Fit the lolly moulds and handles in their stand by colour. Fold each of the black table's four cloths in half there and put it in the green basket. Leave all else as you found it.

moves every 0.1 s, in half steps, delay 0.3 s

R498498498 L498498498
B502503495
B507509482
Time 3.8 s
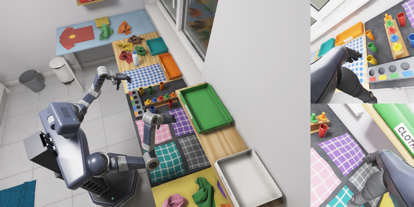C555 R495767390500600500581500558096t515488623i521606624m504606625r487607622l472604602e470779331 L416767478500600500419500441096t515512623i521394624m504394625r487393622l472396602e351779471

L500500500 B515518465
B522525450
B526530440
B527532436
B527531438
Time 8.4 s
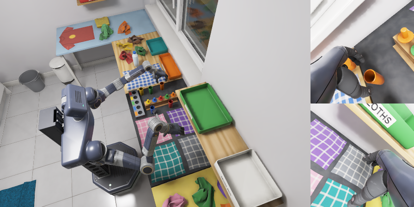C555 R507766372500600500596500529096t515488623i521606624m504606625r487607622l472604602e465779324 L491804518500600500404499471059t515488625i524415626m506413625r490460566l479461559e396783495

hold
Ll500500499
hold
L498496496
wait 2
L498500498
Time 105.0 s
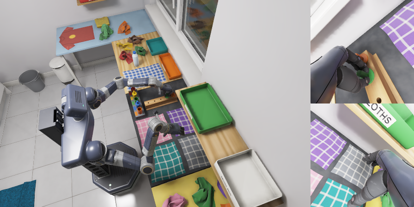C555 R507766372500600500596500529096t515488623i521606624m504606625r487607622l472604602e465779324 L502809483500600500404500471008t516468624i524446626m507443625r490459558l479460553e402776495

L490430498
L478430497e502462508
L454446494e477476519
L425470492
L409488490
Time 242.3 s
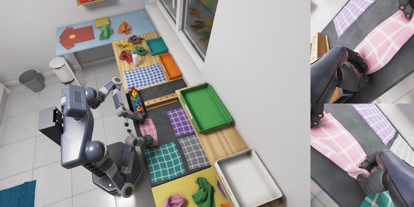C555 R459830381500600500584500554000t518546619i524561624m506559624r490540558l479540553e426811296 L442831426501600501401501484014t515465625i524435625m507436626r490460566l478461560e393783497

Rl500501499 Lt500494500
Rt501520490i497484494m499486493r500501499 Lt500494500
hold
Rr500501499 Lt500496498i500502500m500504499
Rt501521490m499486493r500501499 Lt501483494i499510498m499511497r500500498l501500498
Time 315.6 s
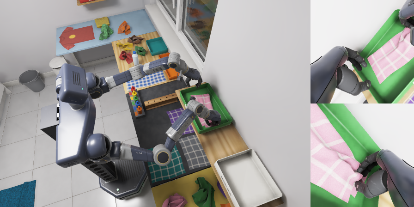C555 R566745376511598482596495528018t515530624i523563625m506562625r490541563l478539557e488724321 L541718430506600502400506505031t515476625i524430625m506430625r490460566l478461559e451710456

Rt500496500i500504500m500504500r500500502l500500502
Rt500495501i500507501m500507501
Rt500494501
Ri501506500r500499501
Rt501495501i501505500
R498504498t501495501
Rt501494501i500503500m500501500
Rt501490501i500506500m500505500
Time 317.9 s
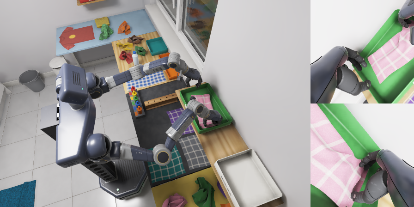C555 R566745376510598481596495528062t515506624i524583625m507583625r490540566l479539559e488724322 L541718430506600502400506505031t515476625i524430625m506430625r490460566l478461559e451710456

R498500498t503496500
R498496498t503498501i500502500
R498488500t502499501i500502500
R496478500t500499501i500502500
R496468500t498510500i500496500m500496500r500500499
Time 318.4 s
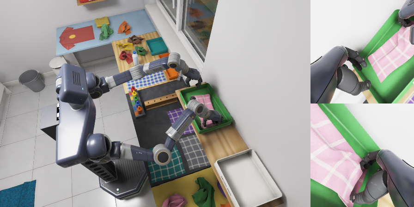C555 R566744375510598481596496528069t516502624i524586625m507587625r490540566l479539559e488724322 L541718430506600502400506505031t515476625i524430625m506430625r490460566l478461559e451710456

R496458500t499523499i499489500m500490499r500500497l500500498e504470506
R496452500t498498499i500501500m500501500r500500499l500499500
R498452498t499498500i500502500m500502501r500500501
R498460500t499491500i500507500m500506501l500500501
R496470500
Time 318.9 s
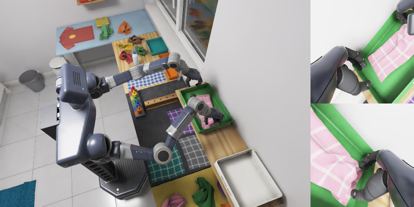C555 R566736375511598481596495528051t516515625i523581626m507581624r490540564l478539558e489718322 L541718430506600502400506505031t515476625i524430625m506430625r490460566l478461559e451710456

R496482500
hold
hold
R484486499506496500500 L490498500500496498500t500502500i500498500m500498500
R470474497512490501500t500499500m500501500 L482496503500492496500t500504500i500497500m500496500
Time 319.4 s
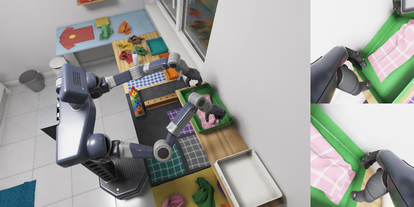C555 R566729376510598481596495528066t515507625i523588626m507587625r490540566l478539559e489714324 L541718430506600502400506505031t515476625i524430625m506430625r490460566l478461559e451710456

R458464496518486501500 L472496505500488496500t500506500i500495500m500495500
R448458499522482501500 L464494506500486496500t500503500i500497500m500497500
R430462499520482501500 L450496504500486496500t500506500i500494500m500494500
R416470500516486501500t500499500i500501500m500501500e492524460 L434500503500486496500t500503500i500497500m500497500
R404486501510492500500 L418504500500490496500t500506500i500495500m500494500
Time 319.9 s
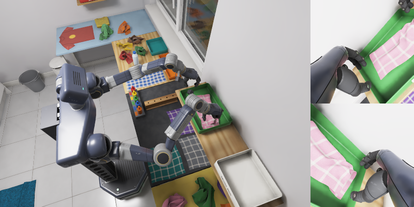C555 R560723376511599493593492535067t515506625i523588626m507588625r490540566l478539559e489716319 L538717431509600503400509498039t515480625i524426625m506426625r490460566l478461559e449712459

R394500503504498498500t500498500i500502500m500502500 L406506497500494496500t500503500i500498500m500498500
R392506503502500498500 L402508497500496496500t500505500i500495500m500495500e468532536
R394508503500500498500t500498500i500502500m500502500 L402512497502496498500i500497500m500498500e468526534
R396520505500500498500 L404524497502496498500t500505500i500495500m500495500e465534530
R402538507500500498500t500498500i500502500m500502500 L412540498500496498500i500497500m500497500e463546524
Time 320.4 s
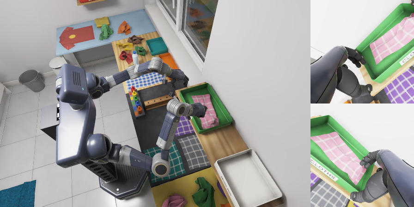C555 R536719376513599504590486542069t515505625i523589626m507589625r490540566l478539559e487724309 L518718431514599504402514488051t515486625i524420625m506420626r490460566l478461559e443720468

R422562512500500498500 L428562506500496498500t500505500i500496500m500495500e455560522
R443582517500502498500t500498500 L446582511i500497500e447572519
R463596520 L467596514500498500500t500504500i500496500m500496500e439578513
R479600521i500501500m500501500 L483600515t501504500i500496500m500497500
R487602521502500500500e457568486 L489602515
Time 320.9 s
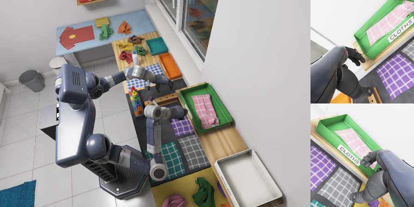C555 R512730378517598505589482542074t515502625i523592626m507592625r490540566l478539559e483734307 L495729431517598505403518484063t514492625i524414625m506414626r490460566l478461559e432732476

R487602519502502498500t500499500i500502500m500502500e455562486 L489602515500500498500t500503500i500497500m500497500
R487602519e453558488 L487602515502498498500
R487602521t500498500i500502500e452556492 L489602515t500503500i500497500m500497500
R487602521e450552492 L489602517
R489602521502502498500m500501500e450548494 L491604516500498498500t500503500i500498500m500497500
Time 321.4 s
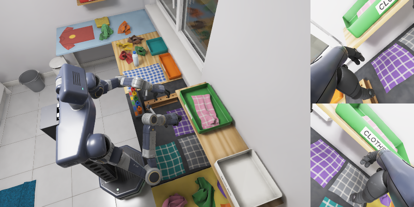C555 R507757384518598506590481540077t515501625i523593626m507593625r490540566l478539559e473753304 L491757436518598505403519483072t515497625i524409625m506410626r490460566l478461559e413753477

R493602520e452542496 L493602516
R497600520t500499500i500501500m500502500e458534502 L499600516t500502500i500498500m500498500
R509596522500502502500e472522509 L511594519498498502500
R523590523500502504500e491512516 L525590523t500501500i499498500m500498500
R541580526498502506500 L543580526498498504500
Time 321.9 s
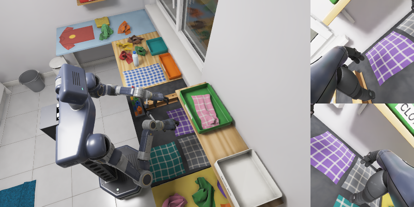C555 R505789391519598506590480539081t515499625i523595626m507595625r490540566l478539559e457768303 L489788441519598506404520482080t515501625i524406625m506406626r490460566l478461559e389770467

R555570527498502506500 L557570527498498508500i500499500
R567554527498502508500 L567556527498498508500e569474519
R573542524498502510500 L573542524496498508500
R577532524498502510500 L579532524496498508500
R577528524498502508500e549460554 L581528524496498508500
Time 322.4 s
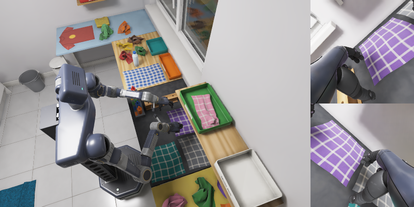C555 R515809397514599504591486538082t515498625i524595626m507596625r490540566l478539559e458769308 L500809447513599505403514480083t515502625i524404625m507404626r490460566l478461559e392771466

R577528524498502508500 L581528524496498508500
R577528524498502508500 L579528522496498508500
R563530521500502506500 L567528517496498506500
R549530516502502504500 L551530512498498502500
R531528511 L532528506
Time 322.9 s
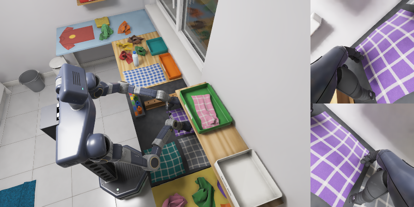C555 R535820403504600500593496537082t515498625i524595626m507596625r490540566l478539559e470759322 L521819454503600502402504478083t515502625i524404625m507404626r490460566l478461559e415761468

R518522507 L520524501
R508512504500500500500 L510512500
hold
hold
hold
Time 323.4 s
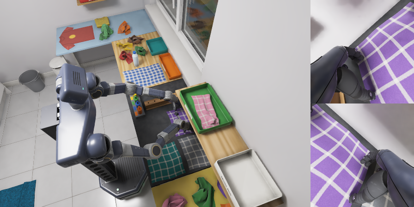C555 R546828407501600500593499536082t515498625i524595626m507596625r490540566l478539559e473754338 L532828457501600500403501477083t515502625i524404625m507404626r490460566l478461559e430755460

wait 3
L496496496
hold
hold
L498498498
hold
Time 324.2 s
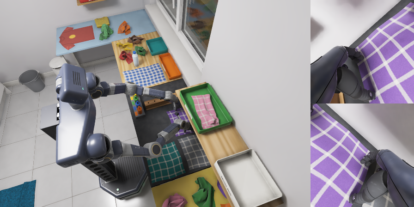C555 R546828407501600500593499536082t515498625i524595626m507596625r490540566l478539559e473753338 L532828457502600500403502477083t515502625i524404625m507404626r490460566l478461559e430756460

R496500500 L498500498
R496504500 L498504498
R498508500 L498508498
R498508498 L496510500
R496508498502500498500 L496510500
R496508500 L498508500
R496506500 L498506498
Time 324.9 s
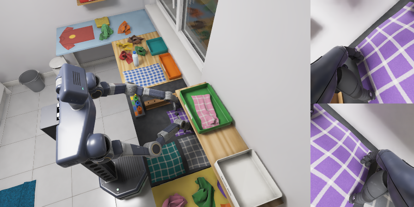C555 R546830407501600500593499536082t515498625i524595626m507596625r490540566l478539559e473753340 L532829457501600500403501477083t515502625i524404625m507404626r490460566l478461559e430756459

Rt501500500
hold
hold
Rt502504500i500496500m500495500 Lt501496500i500505500m500505500
hold
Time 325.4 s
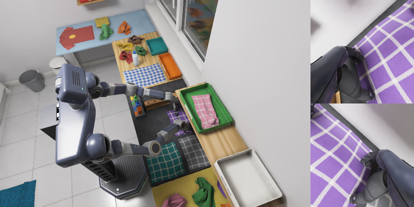C555 R546831408501600501593498536082t514498625i524595626m507596625r490540566l478539559e472754340 L532831457502600500403502477083t514502625i524404625m506404626r490460566l478461559e431756458

Rt502510500i500491500 Lt501492500i500502500m500506500
Rt501506500i500497500m499495500 Lt501486501i499505501m500507500r500500499l500500499
Rt501506501i500497500 Lt501472499i499513500m500513498r500500497l501499498
Rt501507501i500498500m500495500 Lt502462495i499519499m500518497l501499497
Rm500495500 Lt502464494i499517498m500516497r500500497
Rt501505500m500496500 L500502502500500500500t500510500i501494500m500495502r500500502l500500502
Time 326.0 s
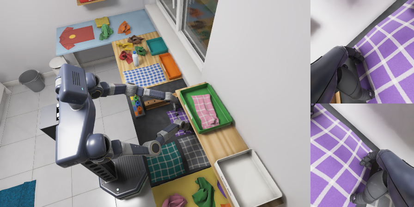C555 R546831408501600501593498536074t514501624i523588626m507593625r490540566l478539559e472754340 L532831457502600500403502477075t515498624i524408626m506409625r490460565l478461559e431756458

L498500500t499528502r500500502l500501502
Rt501513501i500495500m500494500r500500499 Lt498535502i501485500l500500502
Rt502527499i499488499m500487498r500500497l501500497 Lt499514500i501499500m500501500r500500502l500500501
Rt503539495i499483498m500482496 Lt500499500i500501500m500502500
R500504496t503538494i499485498m500484497r500500497 Lt501476499i499510500m500509499r500500499l500500499
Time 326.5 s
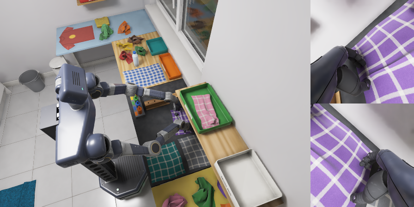C555 R546831408501600501593498536070t514502624i523586626m506588625r490540566l478539559e472754340 L532831457501600500403501477054t515486624i524417626m506417625r490460565l479461559e431756458

Rt503532491i499484497m500485497r500500497l501501498 Lt502464495i498514499m500514497r500500497l500500497
Rt499478503i501511501m500509503r500500502l500500502 Lt503461492i499516498m500516496l501500497
Rt498472505i502516501r500500502l500499503 Lt503469492i499514498m500513497r500500497
Ri502521502m500514503 Lt501491498r500500497l501499498
Rt499483502i501510501r500500502l500500502 Lt499505503i500504500m500503501l501499498
